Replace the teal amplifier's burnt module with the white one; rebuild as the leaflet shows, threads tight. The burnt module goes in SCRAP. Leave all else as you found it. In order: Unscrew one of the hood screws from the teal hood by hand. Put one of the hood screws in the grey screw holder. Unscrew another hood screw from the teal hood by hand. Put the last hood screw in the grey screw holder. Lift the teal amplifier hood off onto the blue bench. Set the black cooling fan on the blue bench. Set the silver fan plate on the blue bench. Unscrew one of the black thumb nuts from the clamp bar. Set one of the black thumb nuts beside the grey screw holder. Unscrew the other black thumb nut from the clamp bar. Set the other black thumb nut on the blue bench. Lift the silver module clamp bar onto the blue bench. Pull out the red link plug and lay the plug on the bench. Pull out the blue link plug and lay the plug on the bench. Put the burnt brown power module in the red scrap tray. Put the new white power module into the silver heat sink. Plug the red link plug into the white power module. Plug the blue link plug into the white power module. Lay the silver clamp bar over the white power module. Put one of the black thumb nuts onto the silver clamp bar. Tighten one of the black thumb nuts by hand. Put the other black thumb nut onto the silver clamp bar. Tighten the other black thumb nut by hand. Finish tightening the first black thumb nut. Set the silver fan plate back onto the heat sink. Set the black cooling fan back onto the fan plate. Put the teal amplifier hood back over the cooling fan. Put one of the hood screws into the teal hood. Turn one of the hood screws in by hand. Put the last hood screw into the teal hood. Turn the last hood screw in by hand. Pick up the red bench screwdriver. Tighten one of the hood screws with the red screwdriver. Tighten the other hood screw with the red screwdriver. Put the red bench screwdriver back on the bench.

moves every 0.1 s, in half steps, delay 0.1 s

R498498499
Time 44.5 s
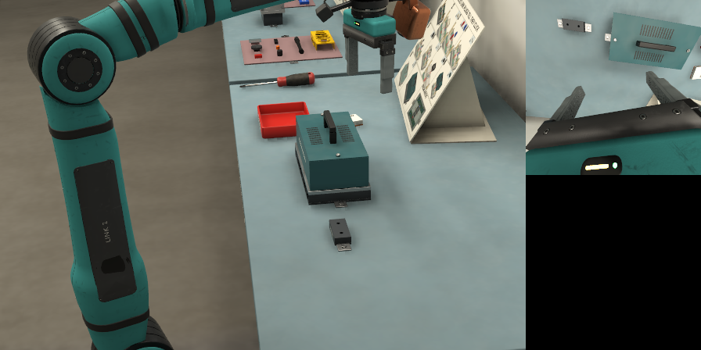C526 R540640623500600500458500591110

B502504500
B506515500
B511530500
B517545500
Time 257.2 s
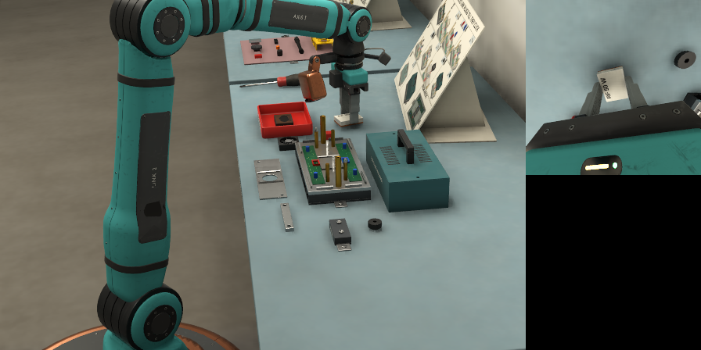C526 R539695717500600500532500405041

R483436429500542500500
R479438410500576500500
R475442393500596500500
R475444384500600500500
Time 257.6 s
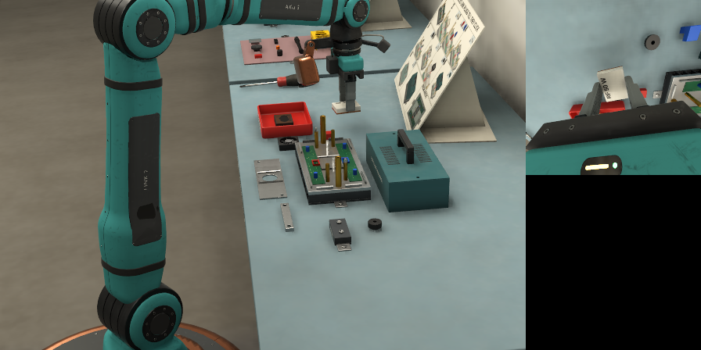C526 R537684707500600500512500401041

R473448379500594500500
R471450378500592500500
R471452378498590499500
R471452378498592499500
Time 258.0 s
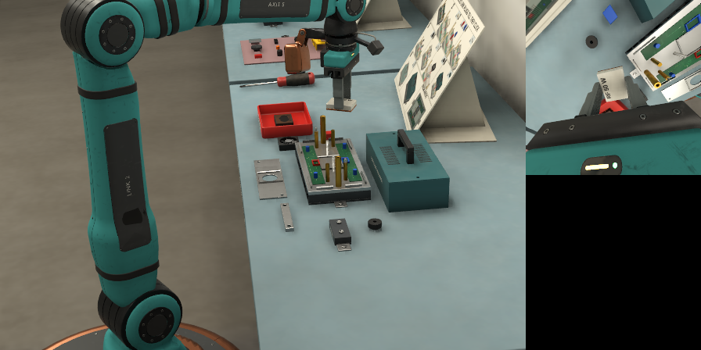C526 R532676687500600501455501411041

R471452378498592499500
R471454378500596500500
R472462385500600500500
R475474393500602500500
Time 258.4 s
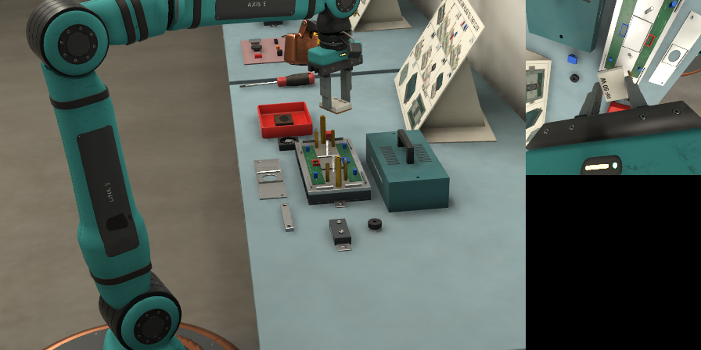C526 R527668667500600500415500448041

R478500412497574501500
R482526431
R490554458498510499500
R495572481
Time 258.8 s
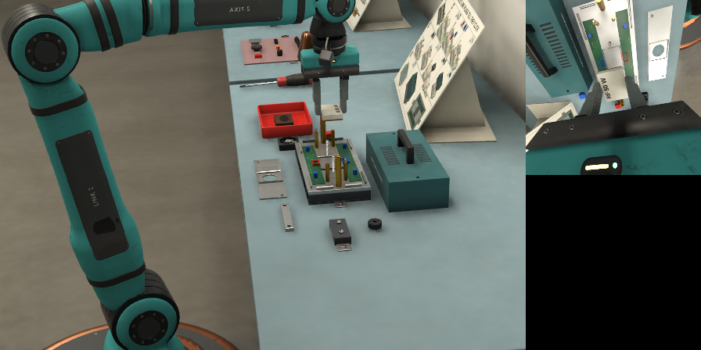C526 R523667650500600500400500493041

R498582495
R498582499
R498570499
R498554499
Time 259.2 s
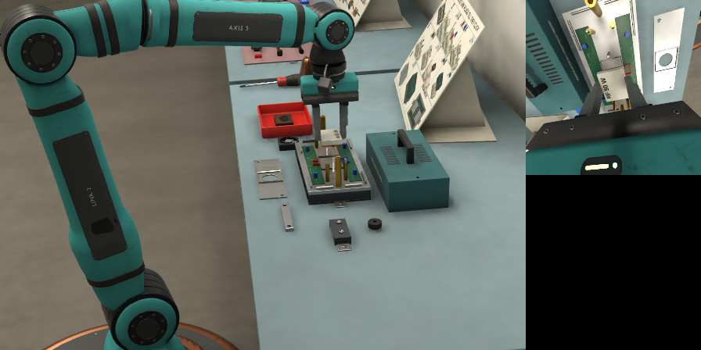C526 R523680648500600500400500494041

R498532499
R498518499
hold
hold
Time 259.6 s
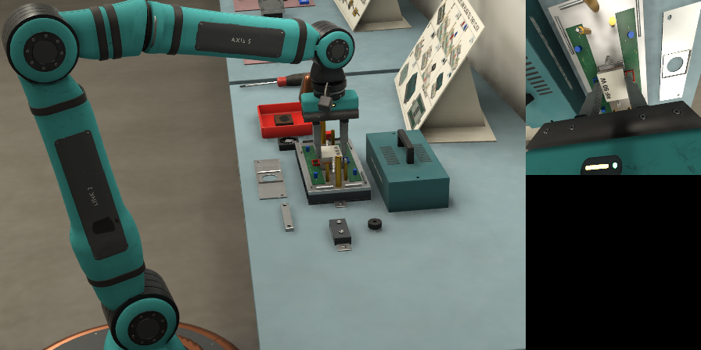C526 R523688648500600500400500493041

hold
hold
hold
hold
R497498501
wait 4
R498502499
R498506499
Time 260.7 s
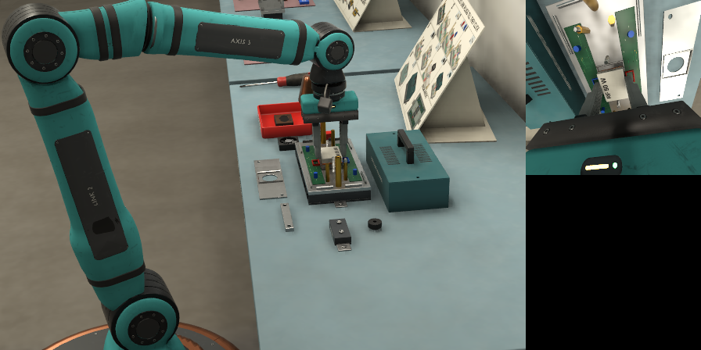C526 R523688648500600500400500493041

R498508499
R498508499
R498508499
R498508499
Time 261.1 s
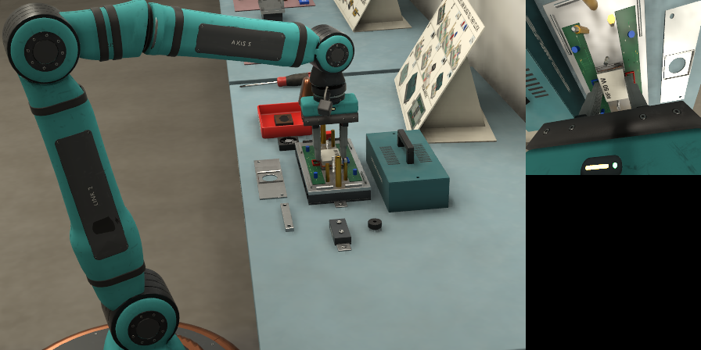C526 R523690648500600500400500493041

hold
R498506499
R497504501
hold
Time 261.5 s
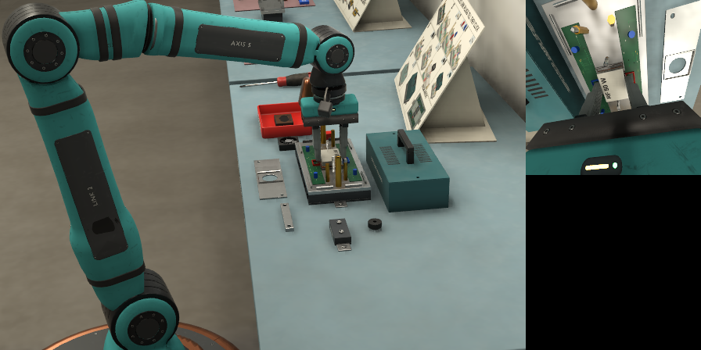C526 R523690648500600501400500493041

hold
R500504500
R500502500
R499502502
hold
R497502501
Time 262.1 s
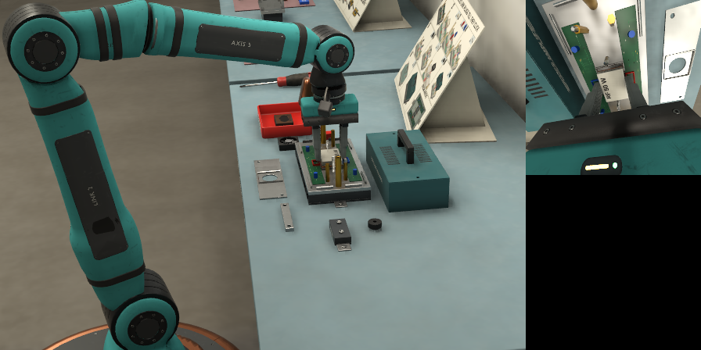C526 R523690648500600500400500493041

R496502500
hold
R495502498
R498502495
hold
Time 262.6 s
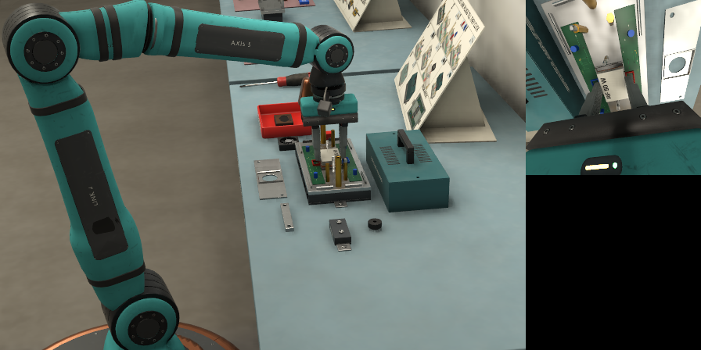C526 R523690648500600500400500493041

R502502496
R503502499
R504502502
R503502503
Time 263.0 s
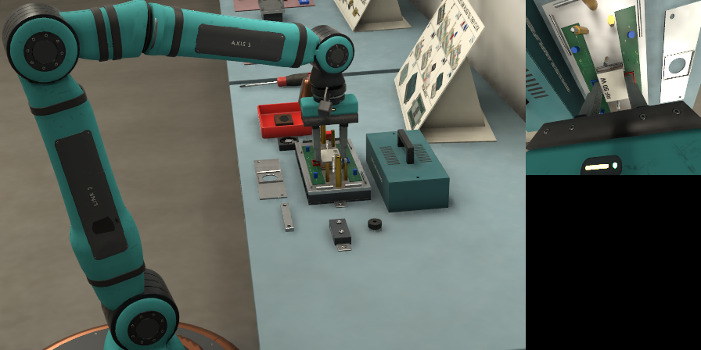C526 R523690648500600500400500493041

R500502504
R496502505
R495502502
R494502499
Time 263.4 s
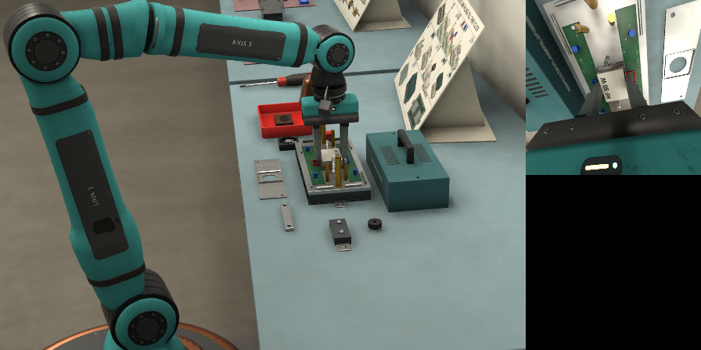C526 R523690648500600500400500494041

R493502495
R494502493
R497502492
R499502493
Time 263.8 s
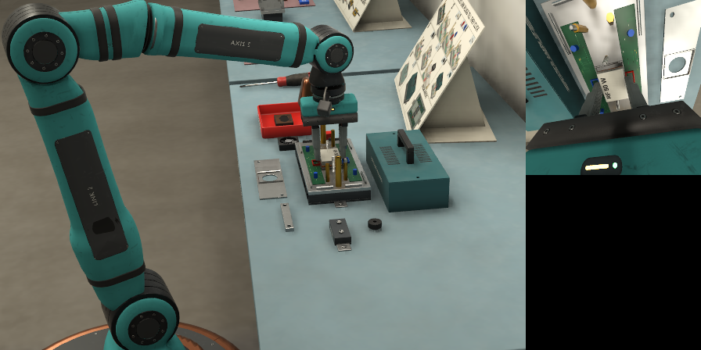C526 R523690648500600500400501493041

R502502496
R503502499
R502502501
R499502502
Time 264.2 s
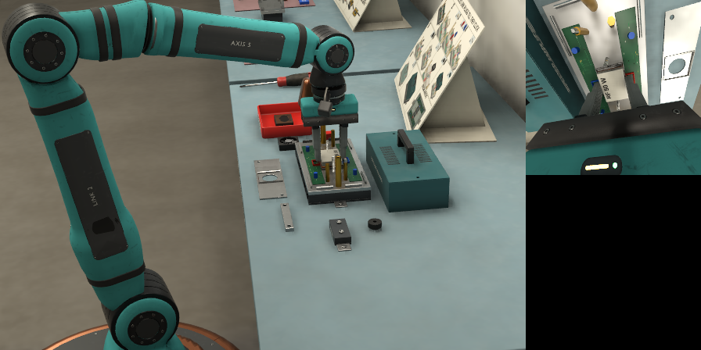C526 R523690648500600500400500493041

hold
hold
R497502501
R498500499
hold
R498502499
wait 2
R497502501
hold
R500504500
R503504499
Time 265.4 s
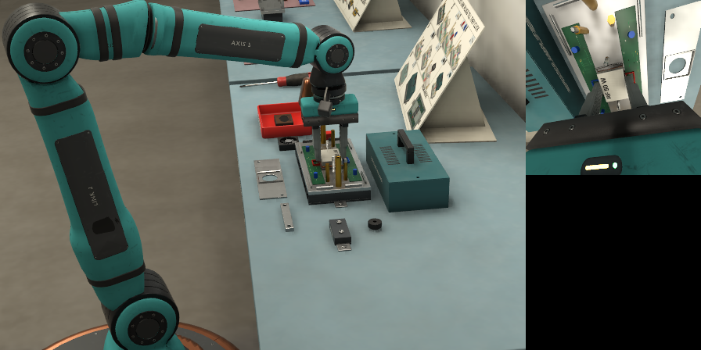C526 R523690648500600500400500493041

hold
R501502498
R500502496
R501502494
hold
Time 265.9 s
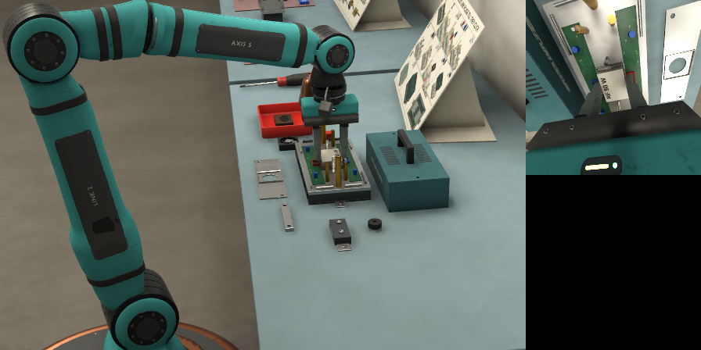C526 R523690648500600501400500493041

R498504495
hold
R495502498
hold
R496502500
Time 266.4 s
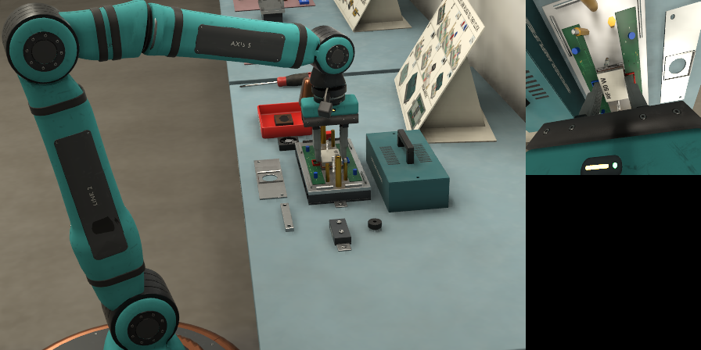C526 R523690648500600501400500493041

R497504503
hold
R496504505
R496502505
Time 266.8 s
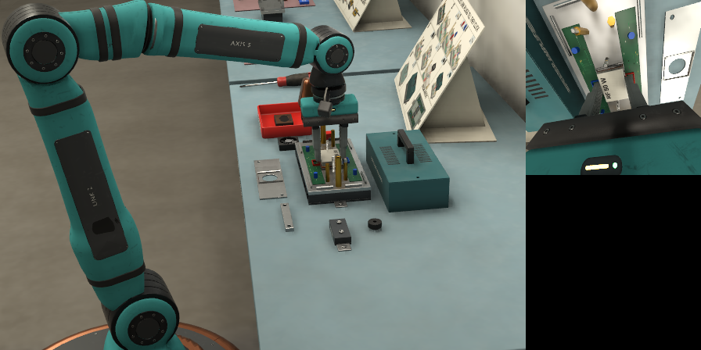C526 R523690648500600500400500493041

R499502506
hold
R501504503
R503504499
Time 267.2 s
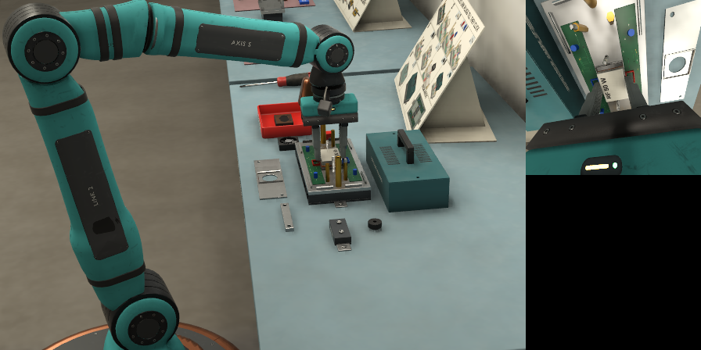C526 R523690649500600500400500493041

R503504497
R506502496
R504502495
R505502493
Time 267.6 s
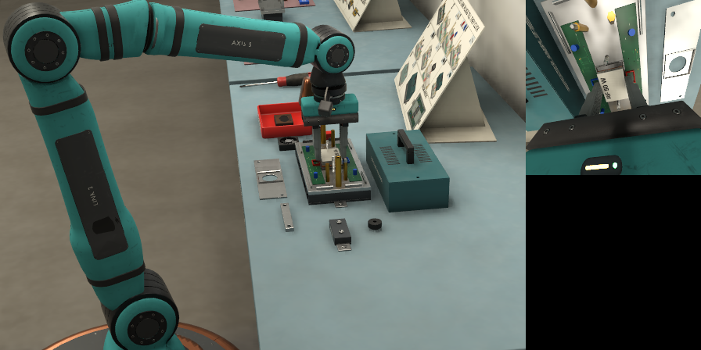C526 R523690649500600501400500493041

R506504492
R504504491
R501502494498502499500
R497502497
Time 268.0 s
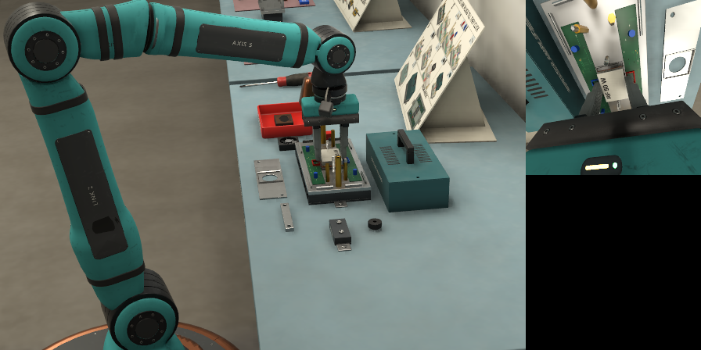C526 R523690648499600501400499493041

R494502499496504498500
R491504500
R491502500
hold
